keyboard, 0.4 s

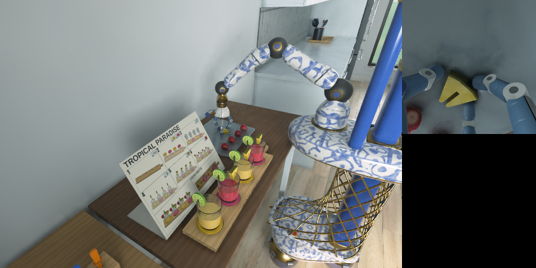R 97 671 1150, 1 100 0, 10 0 100, 46, tips 0 -45 146, 12 7 147, -30 17 147. Base. Camera 691, -2 52 85, 100 4 0

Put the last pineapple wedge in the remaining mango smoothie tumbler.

> x27 thumb 0 8 0 index -7 -4 -1 middle 9 -5 1
